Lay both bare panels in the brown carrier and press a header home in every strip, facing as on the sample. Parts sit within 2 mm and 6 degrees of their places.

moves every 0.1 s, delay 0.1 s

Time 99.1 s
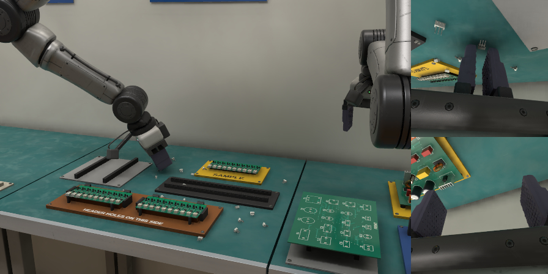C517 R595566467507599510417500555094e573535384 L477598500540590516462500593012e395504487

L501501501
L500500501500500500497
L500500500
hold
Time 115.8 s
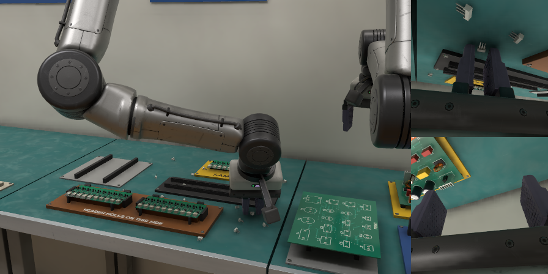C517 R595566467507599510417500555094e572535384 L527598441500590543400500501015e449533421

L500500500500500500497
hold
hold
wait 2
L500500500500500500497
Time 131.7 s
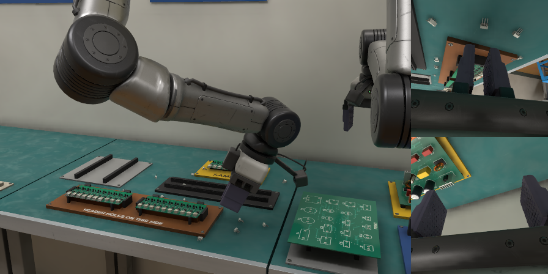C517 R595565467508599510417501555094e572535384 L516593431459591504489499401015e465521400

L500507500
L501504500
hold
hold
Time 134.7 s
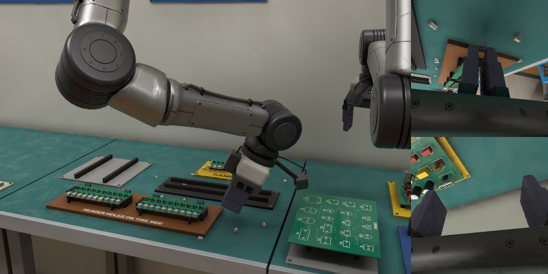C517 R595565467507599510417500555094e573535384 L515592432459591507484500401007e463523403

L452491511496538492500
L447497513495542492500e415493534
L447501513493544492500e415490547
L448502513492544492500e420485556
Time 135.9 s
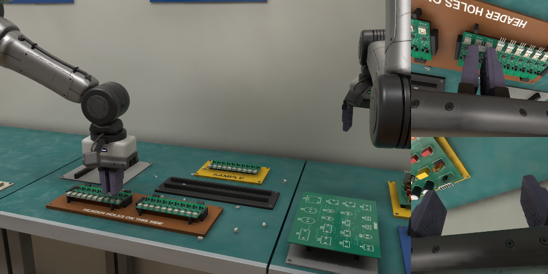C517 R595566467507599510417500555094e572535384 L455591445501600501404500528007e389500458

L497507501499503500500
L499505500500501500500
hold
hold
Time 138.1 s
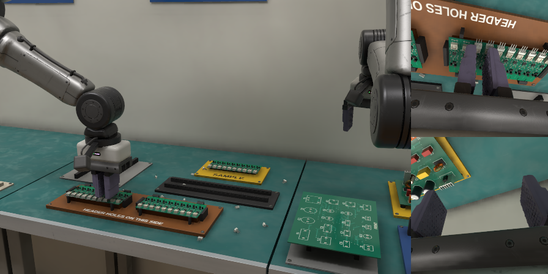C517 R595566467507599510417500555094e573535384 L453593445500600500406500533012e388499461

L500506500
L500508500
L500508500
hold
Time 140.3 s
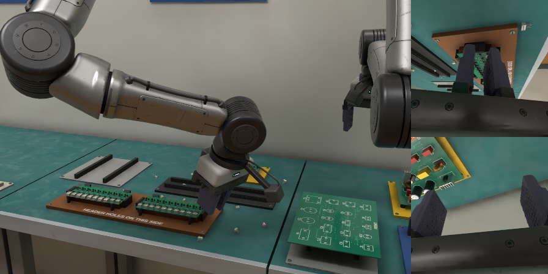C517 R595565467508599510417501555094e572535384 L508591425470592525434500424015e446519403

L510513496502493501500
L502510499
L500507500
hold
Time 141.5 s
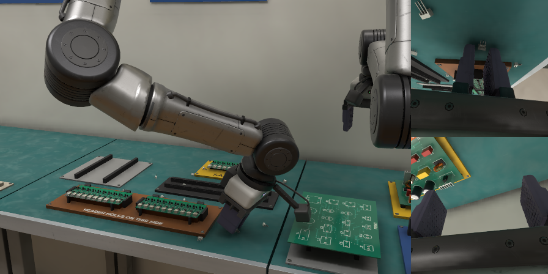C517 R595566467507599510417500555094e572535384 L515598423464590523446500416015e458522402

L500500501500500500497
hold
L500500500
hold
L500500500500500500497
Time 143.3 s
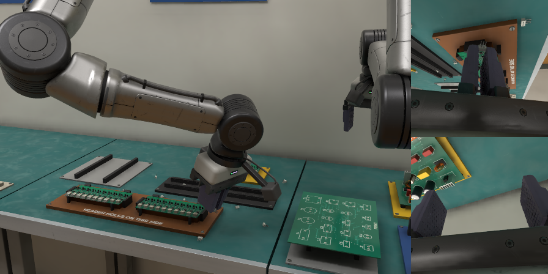C517 R595566467507599510417500555094e573535384 L502589427477594526424499435007e441519405

L443502523489539494500e421486561
L443503523488539496500e429482569
L443502522487538498500e439477573
L444502522487537500500e450473573
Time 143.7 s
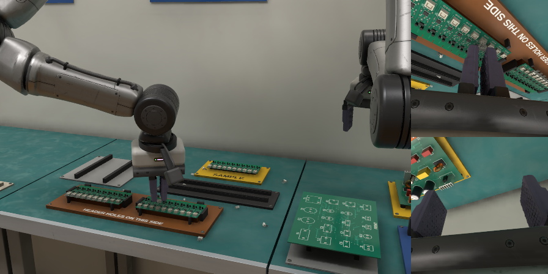C517 R595566467507599510417500555094e573535384 L481589436496598518402500481007e407513430

L452504519489532501500
L464506514492524501500
L479507507495515501500
L489508503498507501500
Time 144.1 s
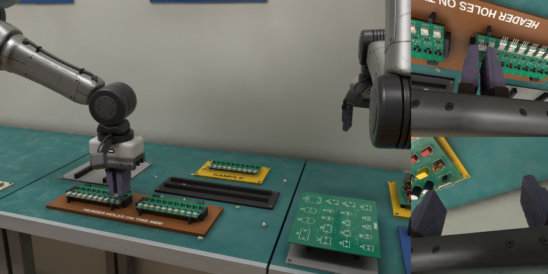C517 R595566467507599510417500555094e572535384 L459591444501600501405500530007e391503455

L496507501499502501500
L499505500
L500502500500500500500
L500501500
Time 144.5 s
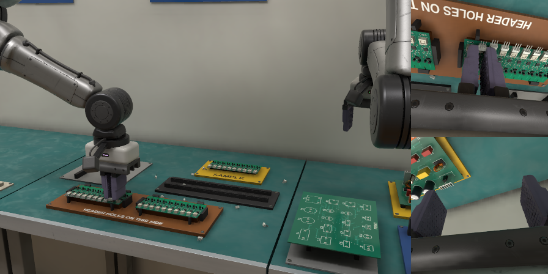C517 R595566467507599510417500555094e573535384 L457594444500600500406500534007e390503458

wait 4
L500501500
hold
L500501500500500500505
L500500500
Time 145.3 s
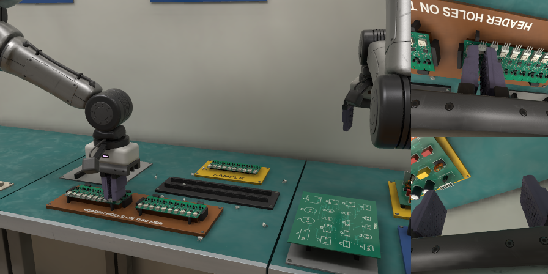C517 R595566467507599510417500555094e572535384 L457594444500600500406500534007e390503458

hold
hold
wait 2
L500499500
L500497500
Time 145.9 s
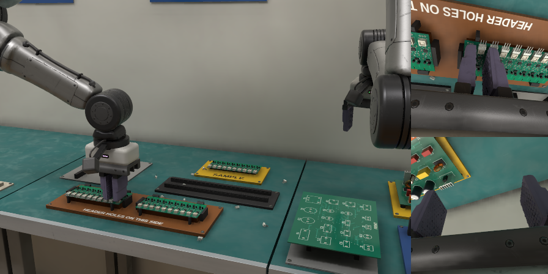C517 R595566467507599510417500555094e572535384 L457594444500600500406500534012e390503458

L496498500
L492500500
L494502500500499500500
L498503500
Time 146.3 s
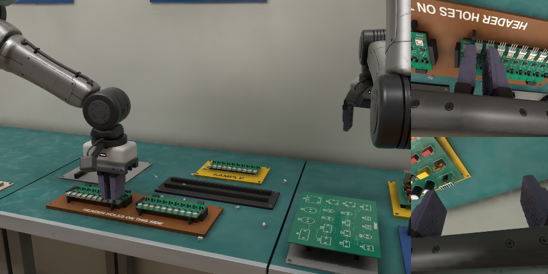C517 R595566467507599510417500555094e573535384 L456594444500600500406500534012e389501458

L501506500
L500508500
L500509500
hold
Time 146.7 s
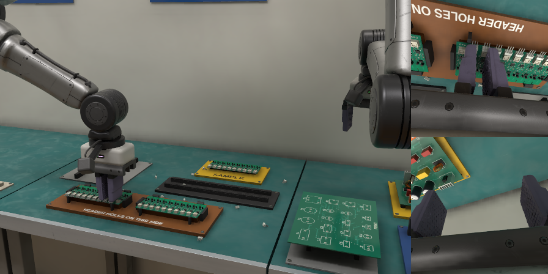C517 R595566467507599510417500555094e572535384 L455594444500600500406500533012e389501458

hold
L502501500501499500500
L504494499501498500500
L504493499e500500508
Le501502518
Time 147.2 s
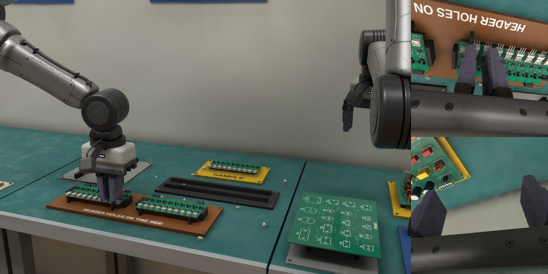C517 R595566467507599510417500555094e573535384 L456594444500600500405500532012e389502458

Le502503520
Le502503518
L501499499500499500500e503504516
L510497497502491499500e505508502
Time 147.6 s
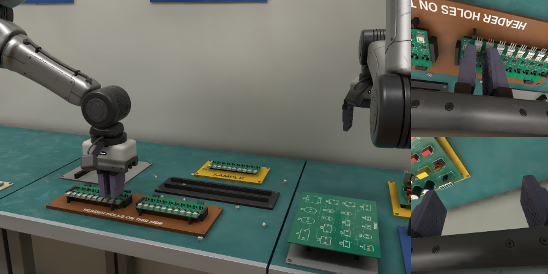C517 R595565467507599510417500555094e572535384 L456593444500600501405500532012e390503465

L524495494504482499500e509514484
L542496488507470499500e521526462
L555497486510460500500e534535444
L561498484511455502500e547538433
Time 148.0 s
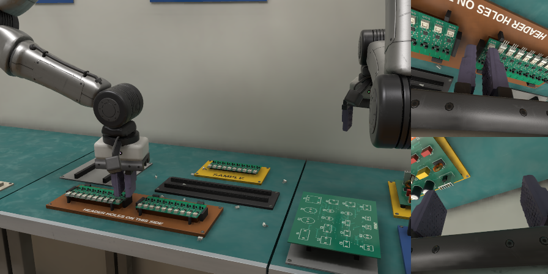C517 R594566467507599510417500555094e572535384 L466591442500600507400500506012e395510459

L562498484510454503500e559534430
L562498484510454505500e569528432
L562498485509454507500e578521437
L562498484508454508500e586514444
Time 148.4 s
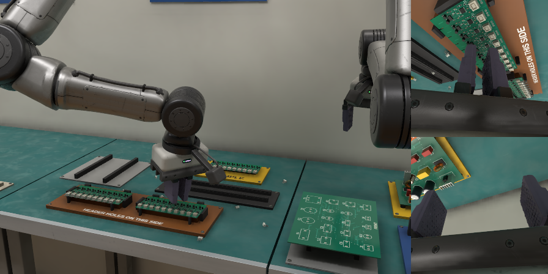C517 R595566467507599510417500555094e572535384 L492590435486597518419499441012e420524430

L562498484506455509500e588507455
L558502486504458508500e584504472
L551507488503463508500e573503489
L533512492501475505500e547506504
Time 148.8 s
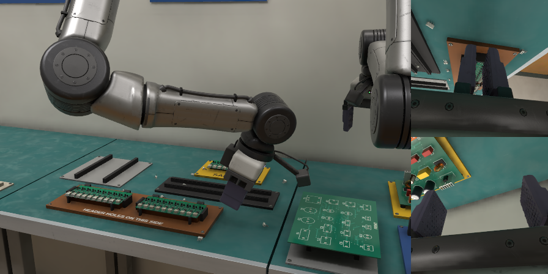C517 R595565467508599510417501555094e572535384 L519590428463592510474500403012e457528411

L517514496500488502500e521509513
L504512499500496501500e507507511
L500508500e502503505
hold
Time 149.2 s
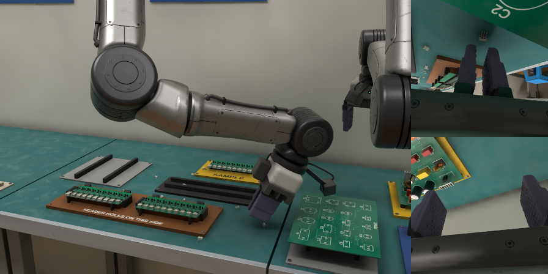C517 R595566467507599510417500555094e572535384 L528595426456590501498500400012e471531414

L500501500
hold
hold
L500502500
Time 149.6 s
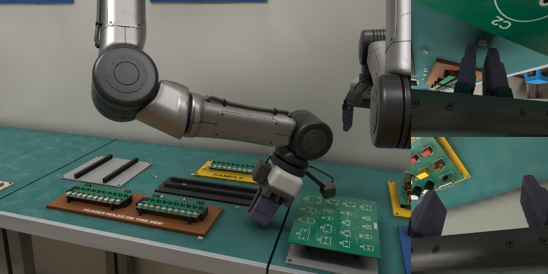C517 R595566467507599510417500555094e572535384 L528596426456590501498500400012e471531414

L500504500500499500500
L501505500
hold
L501501500500500499500
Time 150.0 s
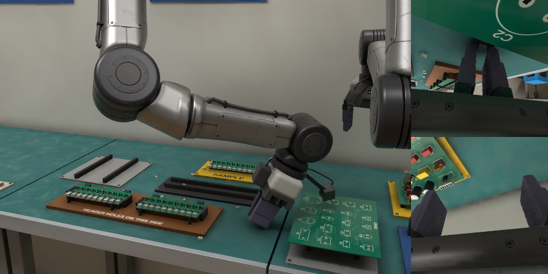C517 R595566467507599510417500555094e572535384 L528598426456590500499500400012e471531415

L500501500
L499501500500500500497
hold
hold
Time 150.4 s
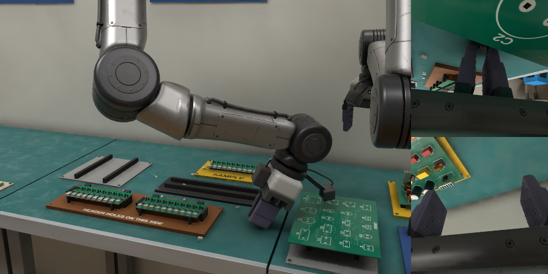C517 R595566467507599510417500555094e572535384 L528598426457590500499500400012e471531415

hold
L500499500500500500497
hold
L500500499
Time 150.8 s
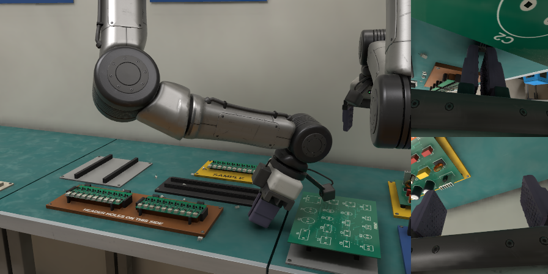C517 R595566467507599510417500555094e572535384 L528598426457590500499500400007e471531415

hold
hold
hold
L500497500
L500493501
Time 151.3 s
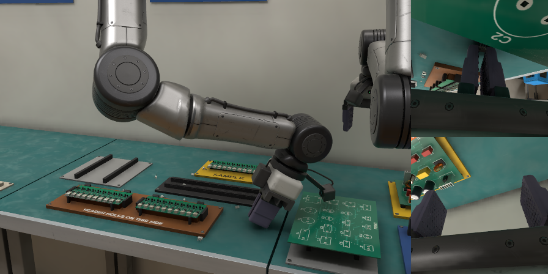C517 R595566467507599510417500555094e572535384 L528598426457590500499500400007e471531415

L497487501500503499500e494495493
L491483502500507498500e488491486
L476483505499518496500e470486480
L460486510499531493500e448485485
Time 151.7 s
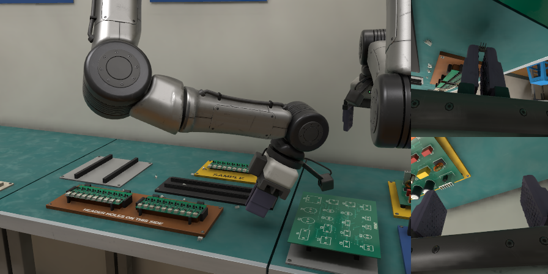C517 R595565467507599510417500555094e573535384 L527593427458591502494500400007e468529411

L449491513498540492500e427492506
L444498515496544491500e416497530
L444501516494545492500e415495545
L444502515492545493500e420488554
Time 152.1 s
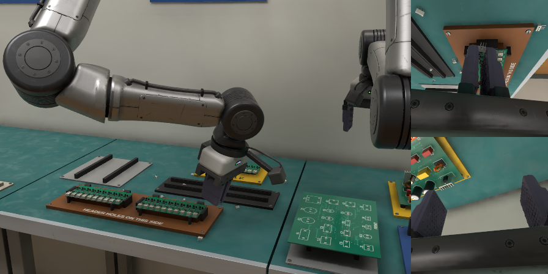C517 R595566467507599510417500555094e573535384 L504589432479596518436500423007e440525413

L444502514491545494500e427482561
L444502515491545496500e434477566
L444502515490544498500e445473567
L446502514489543499500e455469565
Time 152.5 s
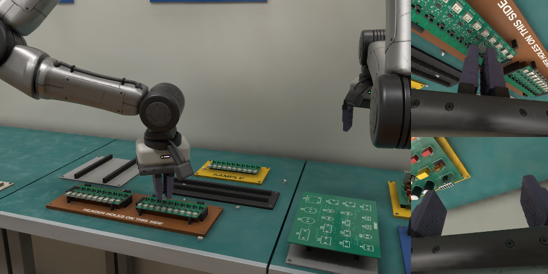C517 R595566467507599510417500555094e573535384 L483589438496599514404500472007e407518439

L455504511491536500500e469473552
L466506508494527501500
L480507504496516501500
L490508503498508501500
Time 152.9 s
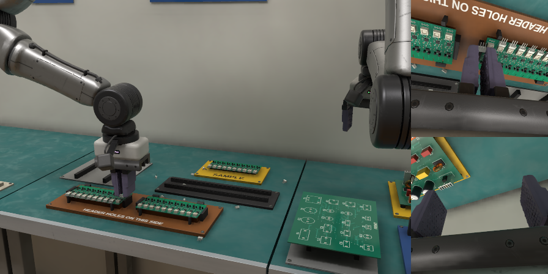C517 R595566467507599510417500555094e572535384 L462591443501600501404501529007e393507461

L496507501
L499505500
L500502499500500500500
hold
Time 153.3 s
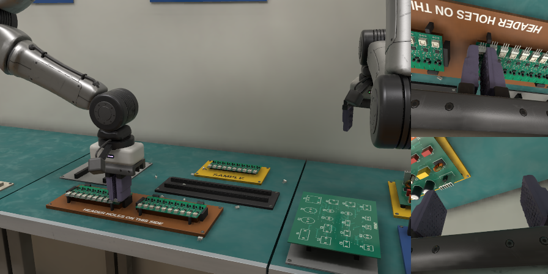C517 R595566467507599510417500555094e573535384 L460594443500600500406500533007e392506463

L500500500
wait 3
L500501500
hold
L501501500500500500505
hold
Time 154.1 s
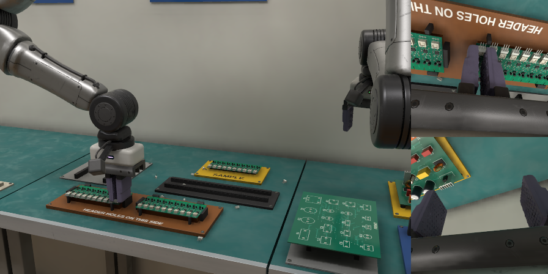C517 R595566467507599510417500555094e573535384 L460594443500600500406500533007e392506463

L500500500
hold
hold
hold
L500499500
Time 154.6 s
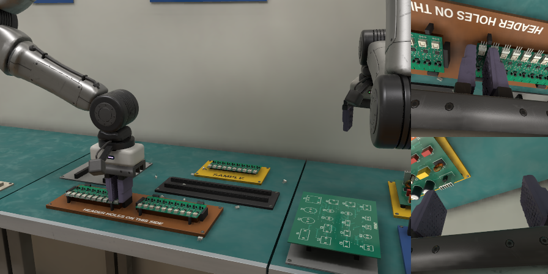C517 R595566467507599510417500555094e572535384 L460594443500600500406500533012e393506463

L499497500
L496498501
L493500502500500501500
L494502501
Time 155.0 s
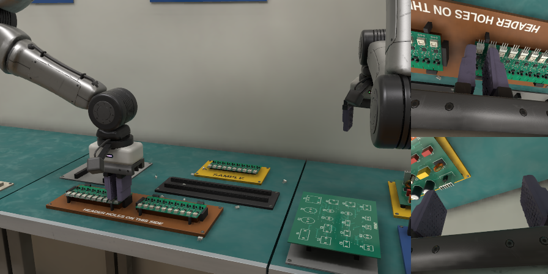C517 R595566467507599510417500555094e572535384 L459594443500600500406500533012e392506463

L498503500
L500506500
L500508500
L500508500
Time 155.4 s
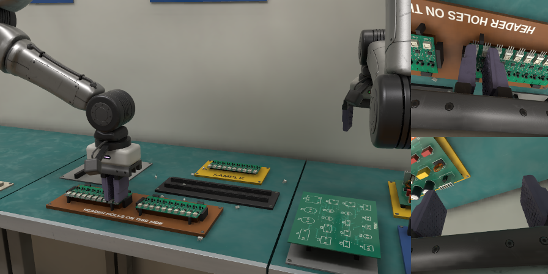C517 R595566467507599510417500555094e572535384 L458594443500600500406500533012e392505464

hold
hold
L502501500501502500500
L504494500501504500500
L512491500503511499500
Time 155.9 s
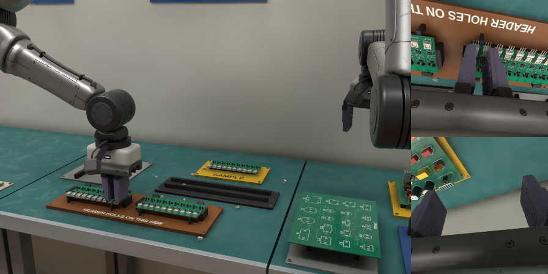C517 R595566467507599510417500555094e572535384 L459594443500600500406500535012e392505464

L519491500504520498500
L531494499505532496500e514517505
L540496499507542494500e519523509
L544498499507546492500e522524512
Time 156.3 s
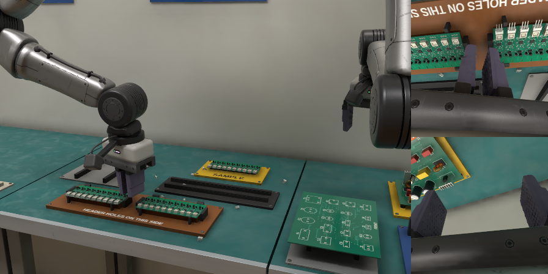C517 R595565467507599510417500555094e573535384 L469591443506600506426500567012e395509464

L544498498505547492500e523523516
L544498499504548491500e524522522
L545499499502548490500e527521528
L545499499500547490500e532520535
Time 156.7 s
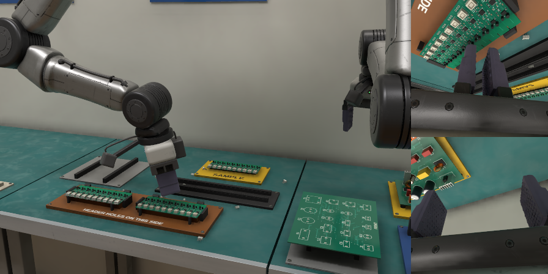C517 R595566467507599510417501555094e572535384 L488590443523597503488500599012e405520471

L545498499498547490500e538519542
L545498499496548490500e546518549
L544500499494548491500e556515553
L541503499494544493500e562510552
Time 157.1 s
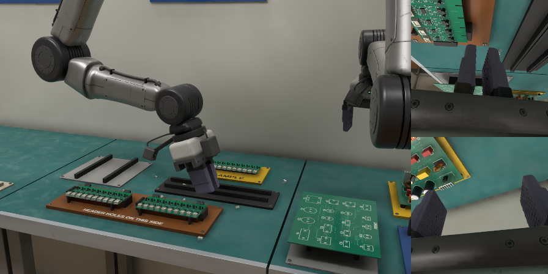C517 R595566467507599510417500555094e572535384 L505589442532593484548499588012e421528489

L536507499494538495500
L525511499495526497500
L513513499496514499500
L504511499498506500500
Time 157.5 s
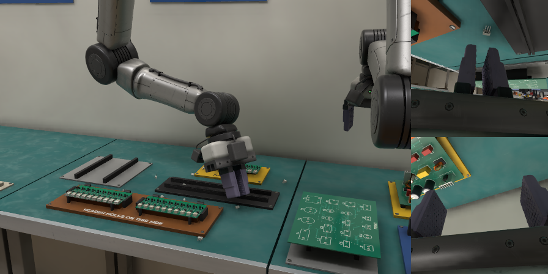C517 R595565467508599510417501555094e572535384 L521593442523589460588499548012e446531507

L501508500
hold
hold
hold
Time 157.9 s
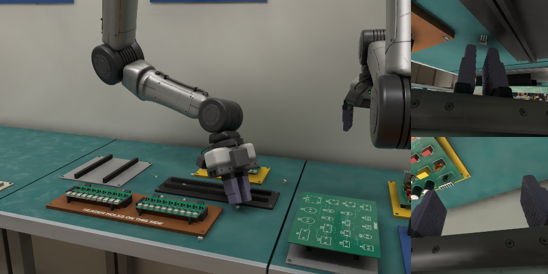C517 R595566467507599510417500555094e573535384 L522596442522588458589499545012e449531508

L500503500501500501500
L501505499502499502500
L501505499502499502500
L501503499502499501500
hold
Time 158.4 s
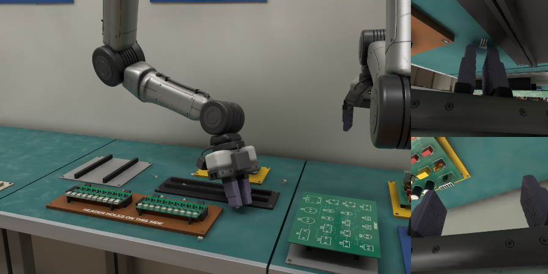C517 R595566467507599510417500555094e573535384 L522597441520589460589500546012e450532507

hold
hold
L500500500500500500497
hold
hold
